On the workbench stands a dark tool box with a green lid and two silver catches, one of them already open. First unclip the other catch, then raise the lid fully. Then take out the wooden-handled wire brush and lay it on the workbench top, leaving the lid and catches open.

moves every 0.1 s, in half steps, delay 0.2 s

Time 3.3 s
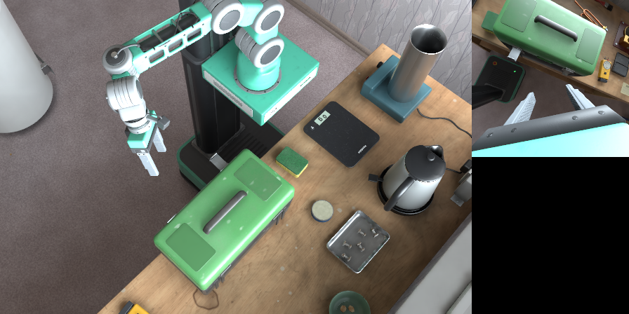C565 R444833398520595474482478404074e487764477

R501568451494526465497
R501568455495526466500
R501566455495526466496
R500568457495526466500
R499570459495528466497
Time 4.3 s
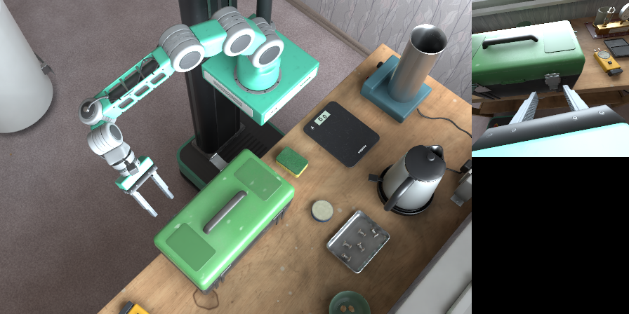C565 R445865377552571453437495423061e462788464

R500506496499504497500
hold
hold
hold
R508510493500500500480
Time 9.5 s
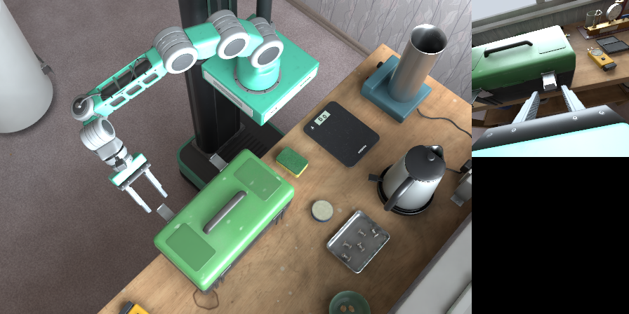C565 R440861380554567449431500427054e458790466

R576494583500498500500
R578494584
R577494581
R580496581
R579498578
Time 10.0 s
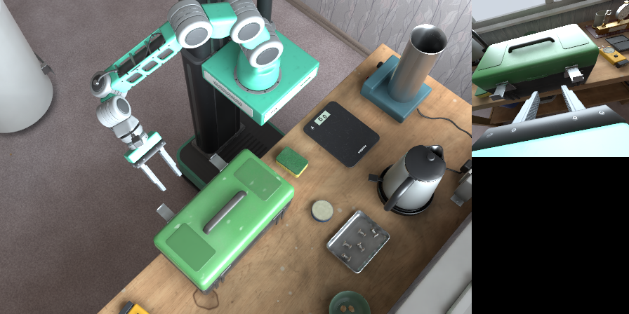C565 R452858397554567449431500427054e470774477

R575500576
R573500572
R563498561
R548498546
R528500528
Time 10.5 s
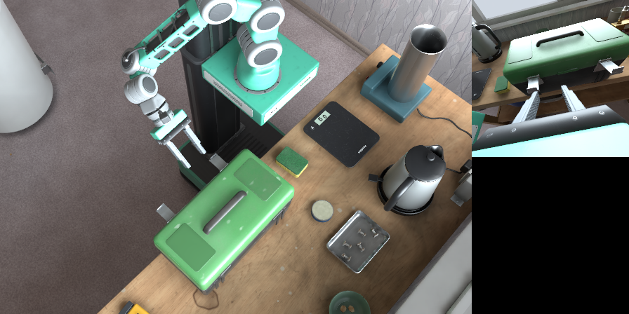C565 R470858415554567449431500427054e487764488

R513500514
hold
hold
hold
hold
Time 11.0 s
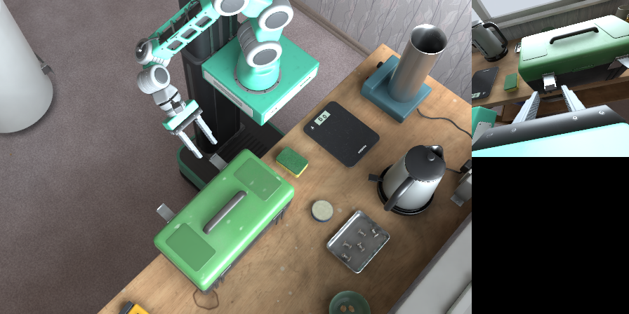C565 R477858422554567449432500427054e494761491

R506508492500500500496
R514516487
R521524482
R522526480500500500496
R519524481
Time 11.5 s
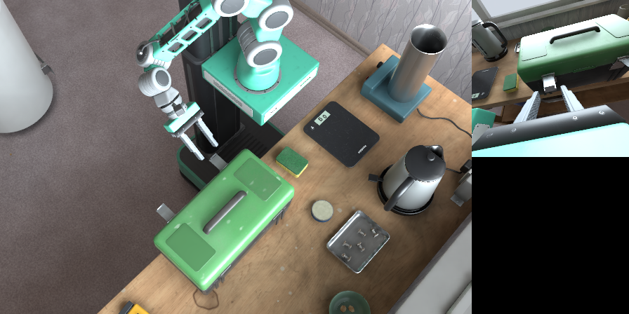C565 R479860420555567449432500427050e494762490

R515518485500500500496
R509510491
R504504497
hold
R499500502500500500496
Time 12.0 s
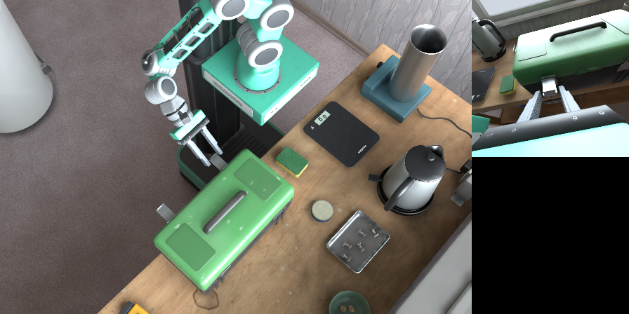C565 R482864417555567450432500427042e494763489

R500500500
R500500500500500500496
hold
R500500500500500500496
hold
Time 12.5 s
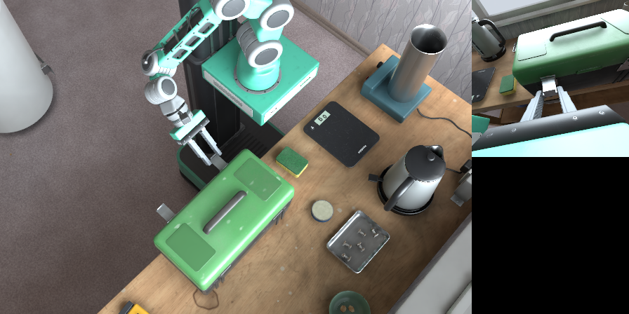C565 R482864417555567449432500427034e494763489

R500500500500500500496
hold
R500496500
R503480499
R505456496
R512424490500500500500
R517400484
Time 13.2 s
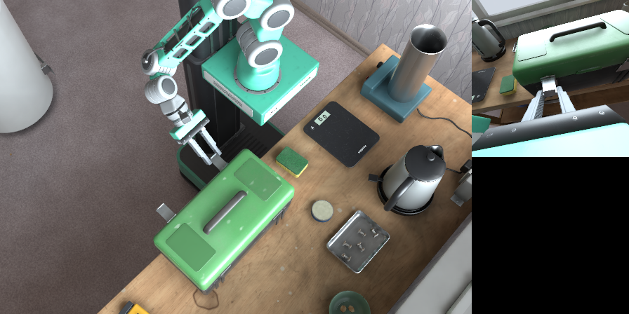C565 R482861417554567450432500427032e496761490

R525388475
R533388468500498500500
R541392461
R547394455
R555398448
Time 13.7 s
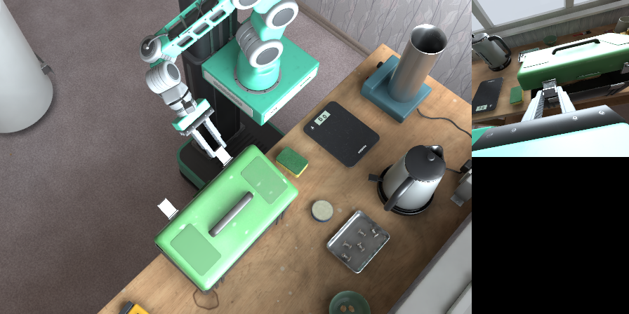C565 R487840412553568450432500427032e504756492

R560406441496500495500
R568414436494500494500
R572422432493498492500
R577432428493498492500
R578442426493498492500
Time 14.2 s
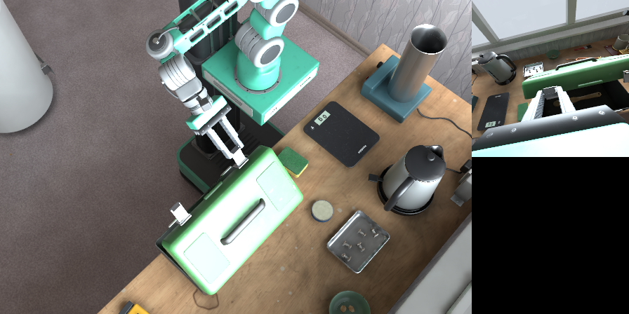C565 R501818400554567449431500427032e512752494

R581452423491500491500
R585460421491498491500
R585470421491498491500
R580478427491498491500
R565486442494500494500
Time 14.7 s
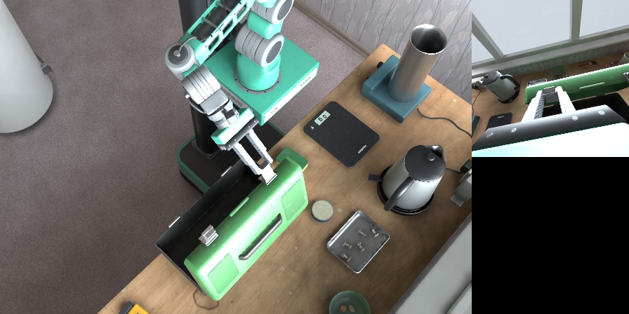C565 R522805380558561446432500427032e513751492

R547490459
R525494479
hold
hold
hold
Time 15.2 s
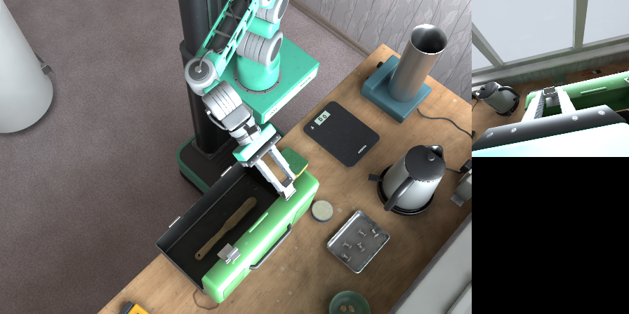C565 R532804371559559445432500427032e513751489

R509496491500500500509
R522498480502500501500
R536500467
R541502461502498501500
R541508461503498504500
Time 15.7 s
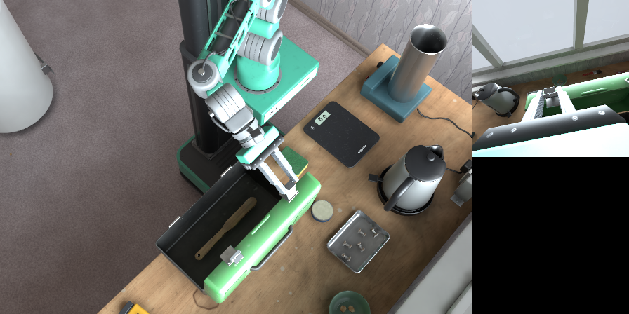C565 R535804368559560445432500427032e513751487

R539510464
R536510467503500504500
R531510471
R527512476502500501500
R522516480502500501516
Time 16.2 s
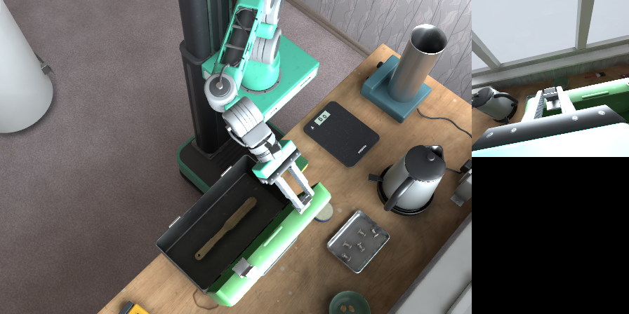C565 R544805359557562447432500427032e513752481

R513514489
hold
R501506498
hold
hold
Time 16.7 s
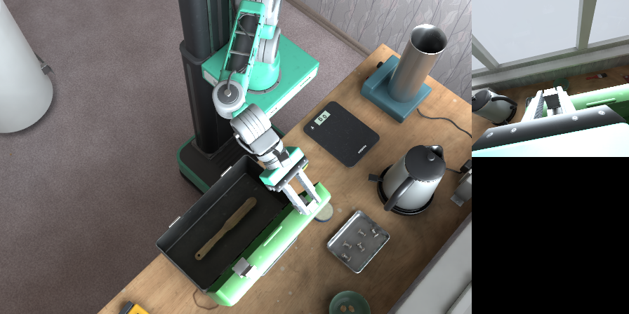C565 R547807357557563447432500427037e513753479

hold
hold
R487490511502504501503
R472480523503510499508
R446474537504520500500
R426486542506530501500
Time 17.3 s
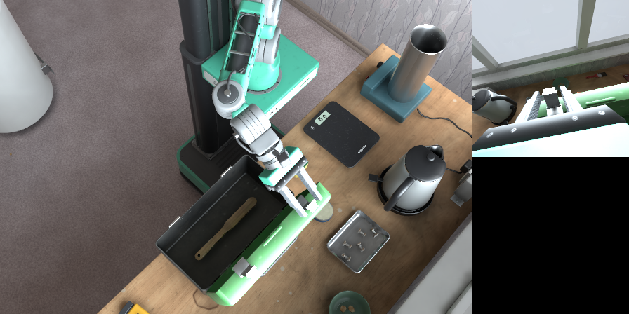C565 R545806358556563446430500428048e513752481

R410520529508542502500
R405558513511550501500
R402582502512554499500
R397592498513556500500
R396590499512558502500
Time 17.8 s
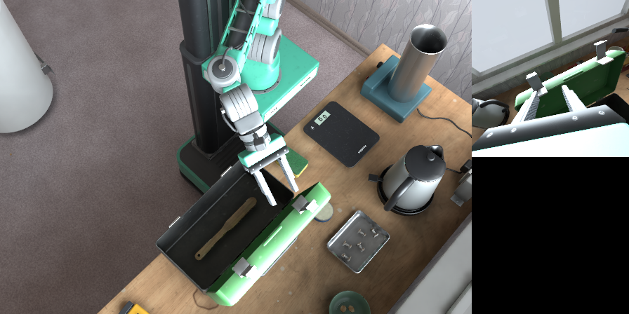C565 R525812364537567435411505454056e516751494

R400590501512558502500
R404592501512560504500
R409594501512560502500
R416596501512562502500
R424600498512564502500
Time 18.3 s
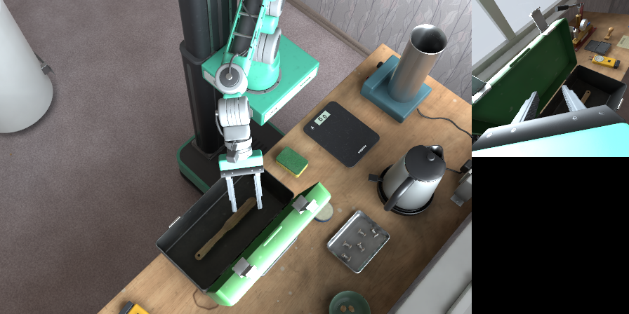C565 R504830364509573432400507495056e517752496

R437602496514566503500
R446602494514566503500
R455596494512562504500
R463592496512558504500
R472572497508546502500
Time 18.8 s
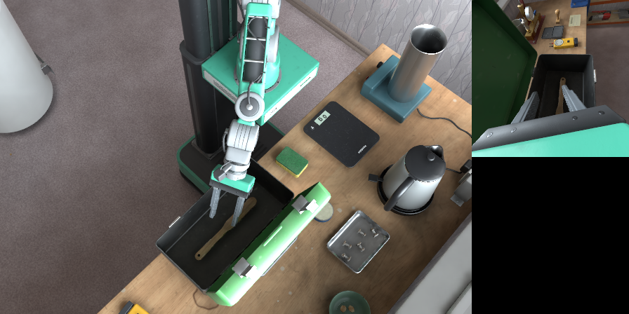C565 R488855363474580446412504548056e516756480

R483552498506534501500
R492526498
R497510501
hold
hold
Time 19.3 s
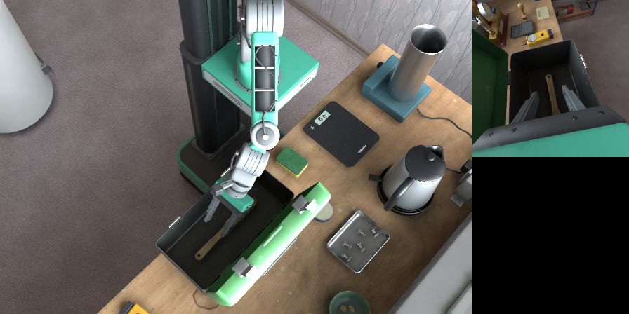C565 R484866362462582458426500568056e517760468

R501516498500500500497
R501534498500500500495
R501558498
R502568496
R504576497500500500500
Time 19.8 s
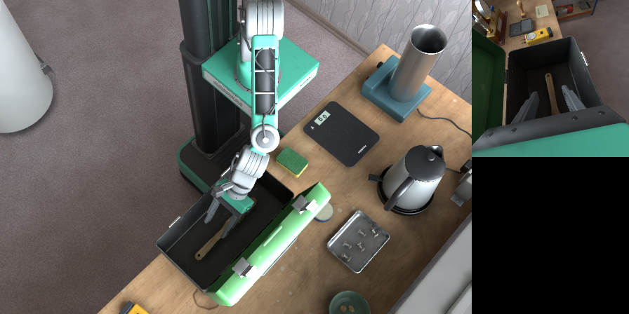C565 R484872362461582458426500568056e518762465

R504576497500500500492
R503568499
R502556501500500500497
R500544500
R500534500
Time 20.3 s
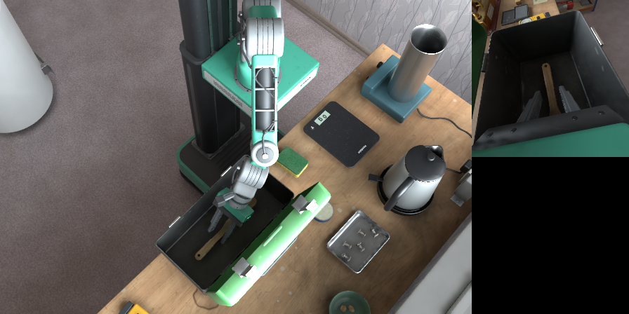C565 R484888362461582458427500568040e518769456

R499520502
hold
hold
R500500500500500500460
hold
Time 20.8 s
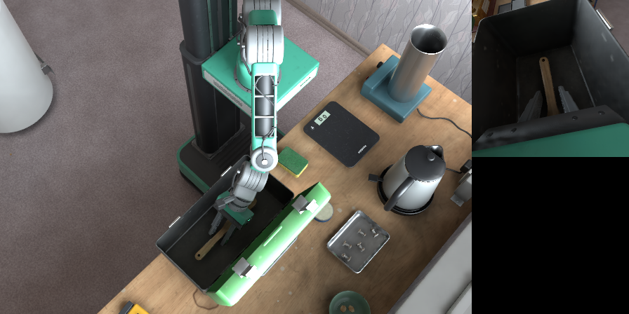C565 R484892362461582458427500568040e518771454

hold
hold
hold
hold
hold
hold
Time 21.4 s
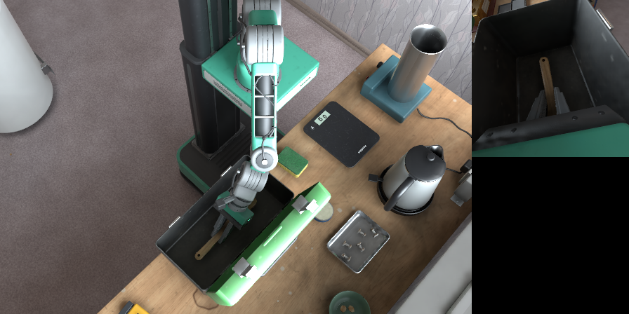C565 R484892362461582458427500568019e518771454

R500482500
R500462500
R501432498
R500412500
R500398500
R500396500
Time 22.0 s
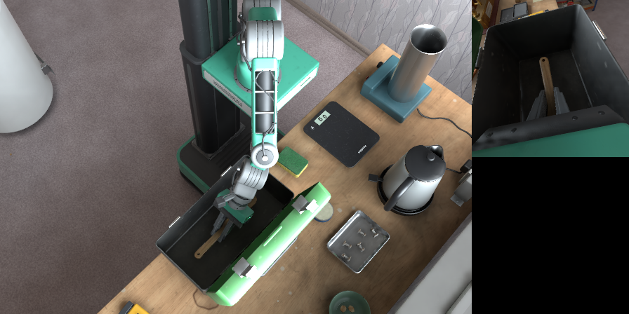C565 R484885362461582458427500568019e518766459

R500398500
R501404498
R498424499
R498446499
R500472500
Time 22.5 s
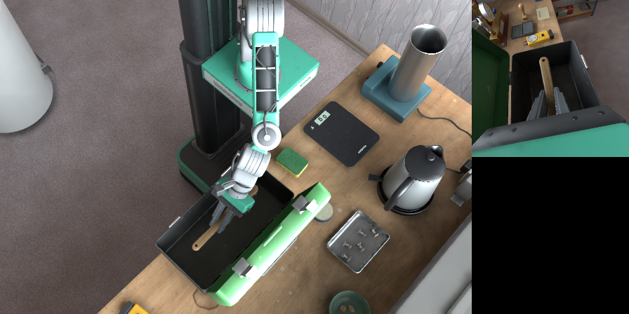C565 R484861362461582458427500568019e518759470

hold
hold
hold
R513500514500494500500
R532500530500488500500
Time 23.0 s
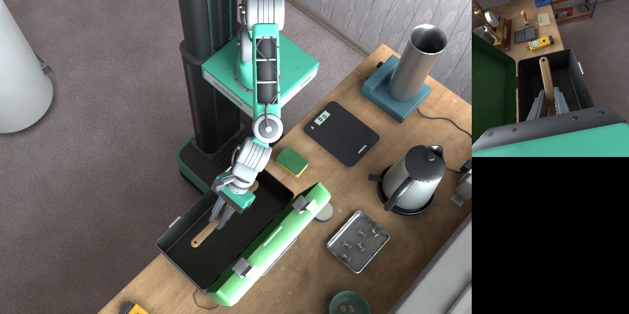C565 R484856362461582458427500568019e518758471

R557498555500482500500
R575498572501476498500
R588500583501472498500
R590500586501470498500
R592500587501468498500
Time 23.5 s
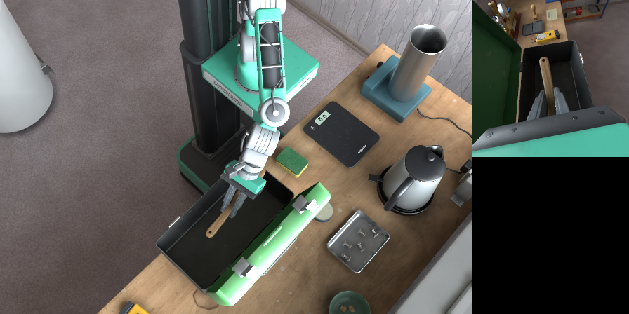C565 R497856374468582452417500556019e519754486

R592502587503468499500
R593500590503468499500
R595500591503468499500
R594500588503468499500
R594502588503468499500
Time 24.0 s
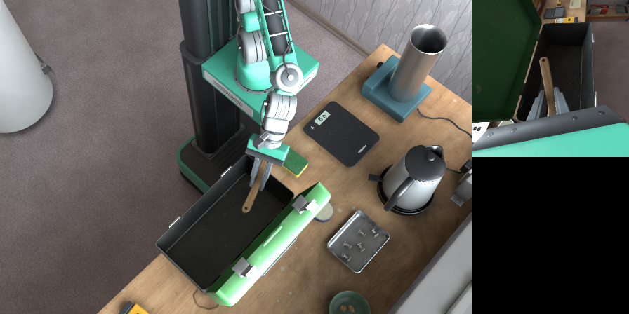C565 R516856392479582446407500536019e516753504

R595504586503466499500
R596506583501464498500
R596512571503462499500
R593516559503458499500
R588522542503456499500
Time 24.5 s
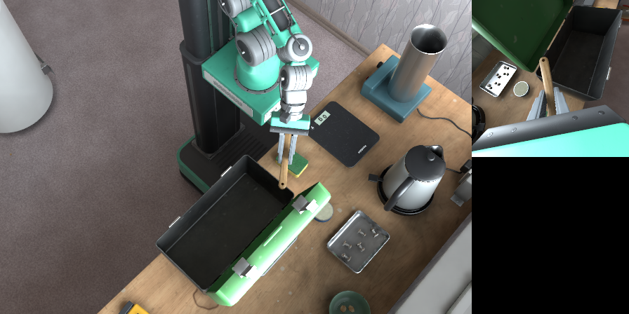C565 R538857412494581442400500510019e502757520

R585526532501456498500
R577530521501456498500
R573534512501456498500e524498485
R569534502501456498500
R566536499500456500500
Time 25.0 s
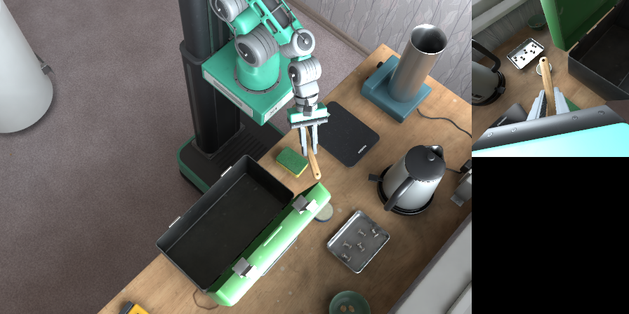C565 R557863420514582444403500476019e496759519

R565536496500456500500
R561540496501456498500
R556546496501460498500
R549554497501466498500
R535558498500476500500
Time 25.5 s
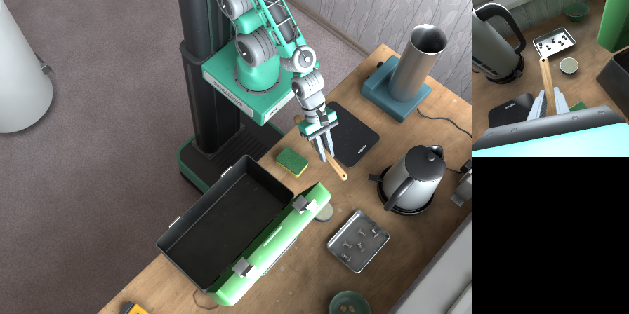C565 R573872420534582453419500442019e509756509

R520554497500486500500
R507548499500492500500
R503546499
R500542500
R500542500
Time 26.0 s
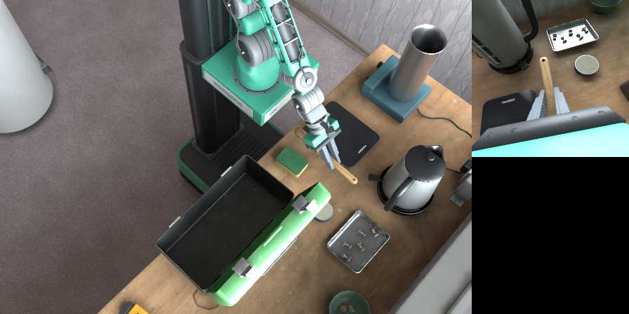C565 R579885420539582458427500432019e518757497

R499538502
R500534500500500500520
R500522500
hold
hold
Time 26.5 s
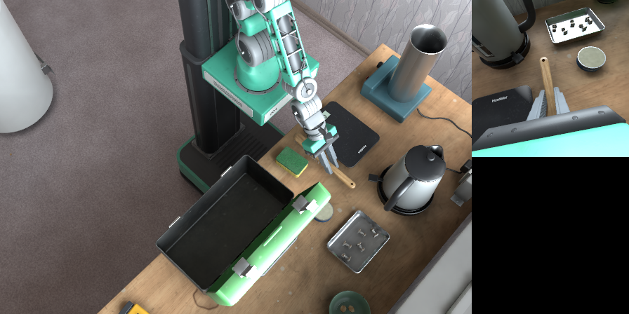C565 R579893420539582458427500432021e522760490

hold
hold
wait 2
R500484500500500500503
R500464500500500500512
R500438500
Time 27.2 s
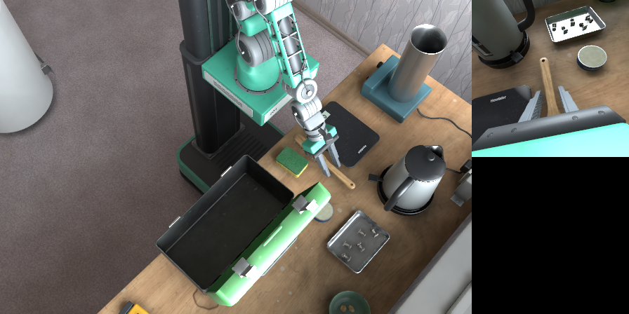C565 R579893420539582458427500432039e523760490

R500422500498500499527
R501404498
R501396498497500496528
R501396498497500496500
R501404498496500495516
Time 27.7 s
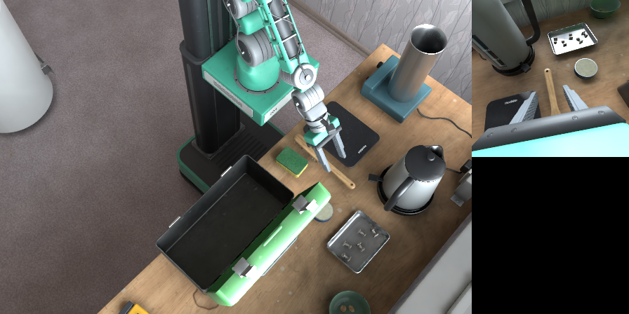C565 R579874420540581457426500432069e513756505

R501424498
R500450500498500499500
R500476500
hold
hold
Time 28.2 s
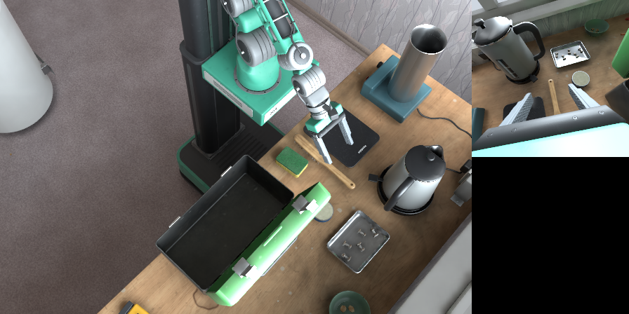C565 R579858420542579455426500432085e506756516

hold
R500500500
hold
hold
hold
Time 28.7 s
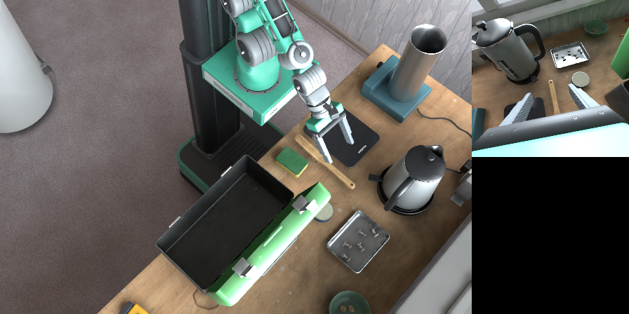C565 R579858420542579455426500432085e506756516

hold
hold
hold
hold
hold
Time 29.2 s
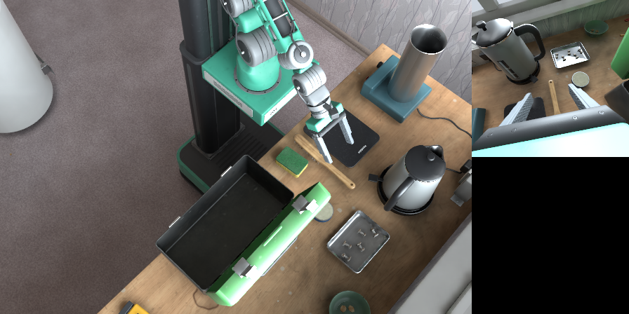C565 R579858420542579455426500432085e506756516

done
